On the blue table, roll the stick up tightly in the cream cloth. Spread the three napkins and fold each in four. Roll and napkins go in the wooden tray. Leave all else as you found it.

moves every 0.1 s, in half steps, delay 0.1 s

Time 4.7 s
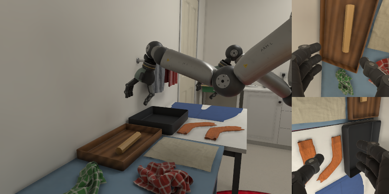C511 R576547512453585523424447537060t500460645i523538647m500538647r477538647e677550487 L488548483466592517585538464071t500545645i523457647m500457647r477457647e563522407

R503536498e491540501 L502536499e498534504
R502538496e491542501 L502538499e498534504
R501542497e492542503 L501540497e497536502
R502542499e494540502 L501542497e497536502
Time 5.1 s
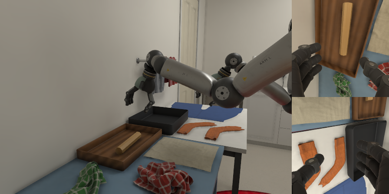C511 R576556512453585523424447537060t500460645i523538647m500538647r477538647e677559487 L488557483466592517585538464071t500545645i523457647m500457647r477457647e563531407

R502540499e492540503 L501540497e497534502
R501542497e491542501 L502542499e498536504
R501540497e491542501 L502540499e498536504
R502540499e494540502 L502540499e498536504
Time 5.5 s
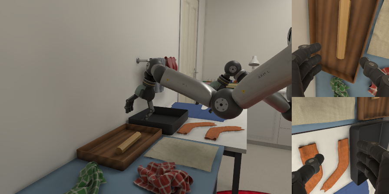C511 R576565512453585523424447537060t500460645i523538647m500538647r477538647e677568487 L488566483466592517585538464071t500545645i523457647m500457647r477457647e563540407

R502540499e494540502 L501540497e497536502
R501540497e492540503 L503540498e497536502
R501542497e492542503 L501540497e498538504
R502542499e494542502 L501540497e498538504
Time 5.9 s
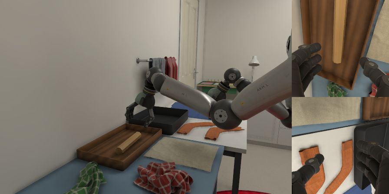C511 R576574512453585523424447537060t500460645i523538647m500538647r477538647e677577487 L488575483466592517585538464071t500545645i523457647m500457647r477457647e563548407

R502540499e493542500 L502540499e498536504
R501540497e491540501 L502540499e497536502
R501534497e489540505 L502534499e498534504
R502526499e484538505 L501526497e496530505
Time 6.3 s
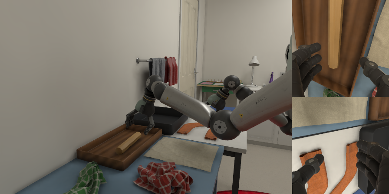C511 R576582512453585523424447537060t500460645i523538647m500538647r477538647e676586487 L488583483466592517585538464071t500545645i523457647m500457647r477457647e563557408

R502514499e486524504 L501514497e496516505
Re491508501
hold
hold
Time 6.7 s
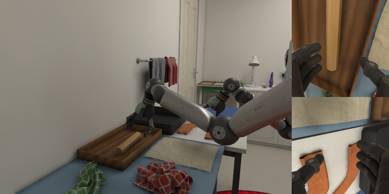C511 R576584512453585523424447537060t500460645i523538647m500538647r477538647e675589487 L488584483466592518585538464071t500545645i523457647m500457647r477457647e563560408

hold
hold
L488506508t500497500i500503500m500503500r500503500
L476512518499500498500t500496500i500505500m500505500r500505500
L463524528498498497500
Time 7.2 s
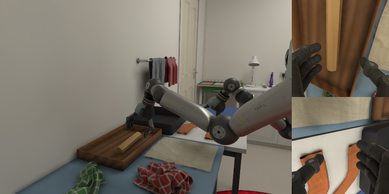C511 R576584512453585523424447537060t500460645i523538647m500538647r477538647e675589487 L486585484466593517585538464069t500545645i523458647m500458647r477458647e561557409

L458534531500498496500t500496500i500505500m500505500r500505500
L466538524501500497500t500495500
L478540514t500497500i500502500m500502500r500502500
L488538508t500488498i500506499m500506499r500506499
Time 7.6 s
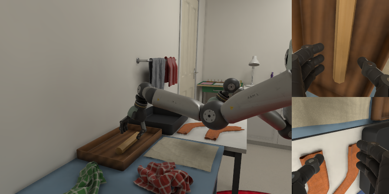C511 R576584512453585523424447537060t500460645i523538647m500538647r477538647e675589487 L478593491469594516587535464060t500540645i523463647m500463647r477463647e555546414

L492534503t500498500i500501500m500501500r500501500
L496528500500500500500
L500524500
L500516500t500502500
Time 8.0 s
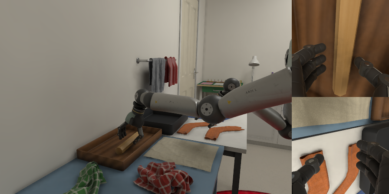C511 R576584512453585523424447537060t500460645i523538647m500538647r477538647e675589487 L476600492469594516587534464054t500536645i523465647m500465647r477465647e555543416

L501510497
hold
L501502497
hold
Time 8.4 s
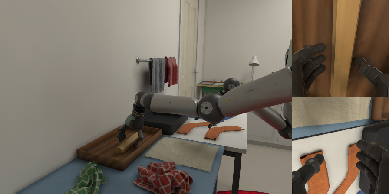C511 R576584512453585523424447537060t500460645i523538647m500538647r477538647e675589487 L476602492469594516587535464055t500537645i523464647m500464647r477464647e555543416

hold
Lt500498500i500502500m500502500r500502500
Lt500495500i500506500m500506500r500506500
Lt500491500i500509500m500509500r500509500
Lt500489500i500511500m500511500r500511500
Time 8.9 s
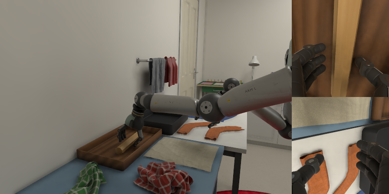C511 R576584512453585523424447537060t500460645i523538647m500538647r477538647e675589487 L476602492469594516587535464050t500535645i523467647m500467647r477467647e555543416

Lt500488500i500511500m500511500r500511500
Lt500493498i500504499m500504499r500504499
Lt500486495i500506498m500506498r500506498
Lt500476490i500510496m500510496r500511496
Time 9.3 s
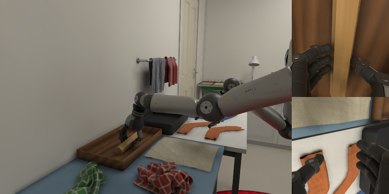C511 R576584512453585523424447537060t500460645i523538647m500538647r477538647e675589487 L476602492469594516587535464034t500527645i523476647m500476647r477476647e555543416

Lt500476490i500512496m500512496r500513496
Lt500474489i500515495m500515495r500516495
Lt500475490m500516495
hold
Lm500515496
hold
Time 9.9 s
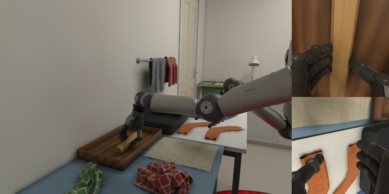C511 R576584512453585523424447537060t500460645i523538647m500538647r477538647e675589487 L476602492469594516587535464029t500524643i523477646m500477646r477477646e555543416

L505496497
L505488497
L506480494
L508474495t500479491i500513497m500514496r500514496
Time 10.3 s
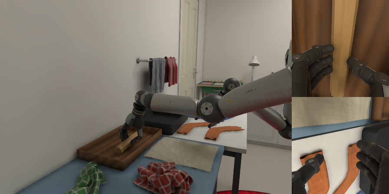C511 R576584512453585523424447537060t500460645i523538647m500538647r477538647e675589487 L476598492469594516587535464012t500514641i523485643m500484645r477484644e555544415

L510474494t500489496i500506500m500507498r500507499
L510468496t500517508i500490504m500490503r500490504
L510468496m500490504
L508480497i500490503m500491503
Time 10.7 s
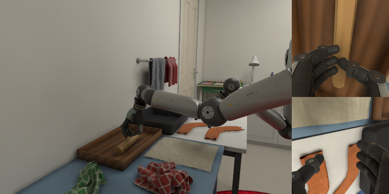C511 R576584512453585523424447537060t500460645i523538647m500538647r477538647e675589487 L478592491469594516587535464012t500513642i523484645m500484645r477484645e556546414

hold
hold
L499506498m500499500
L497510499t500505500i500496500m500496500r500496500
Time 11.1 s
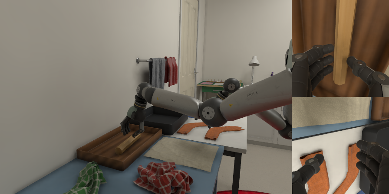C511 R576584512453585523424447537060t500460645i523538647m500538647r477538647e675589487 L478592491469594516587535464024t500521645i523480646m500480646r477480646e556546414

L496514500499498498500t500508500i500492500m500492500r500492500
L494518499t500511500i500489500m500489500r500489500
L494520499499500498500t500510500i500490500m500490500r500490500
L494522499499500498500
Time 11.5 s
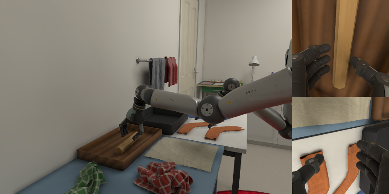C511 R576584512453585523424447537060t500460645i523538647m500538647r477538647e675589487 L477595491470594515587533464042t500530645i523470647m500470647r477470646e555543416

L496522500
L497522499
L499522498
L497522499
